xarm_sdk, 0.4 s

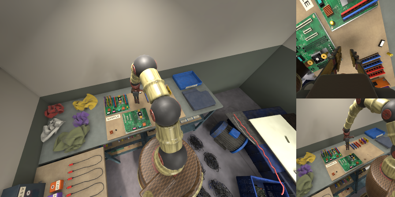R 612 -180 112, -1 1 -100, 71 -70 -1, 31. Base. Camera 37 143 1045, 46 -37 -81, -63 -78 0
arm.set_servo_cartesian([611.6, -180.3, 112.3, -179.3, 0.0, 45.6])
arm.set_gripper_position(199)
base.move(0.0, 0.0, 0.0)

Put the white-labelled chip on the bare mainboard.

arm.set_servo_cartesian([687.7, -250.7, 110.1, -180.1, -0.1, 36.5])
